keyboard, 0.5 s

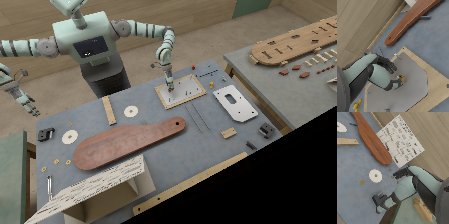R -696 652 434, 0 100 0, 59 0 -81, 81, tips 13 -10 103, 18 89 104, 3 90 105. L -14 782 662, 0 100 0, -41 0 91, 28, tips 13 -19 104, 20 -59 105, 5 -60 105. Base. Camera 845, -2 85 52, 100 3 0

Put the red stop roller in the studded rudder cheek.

L> r25
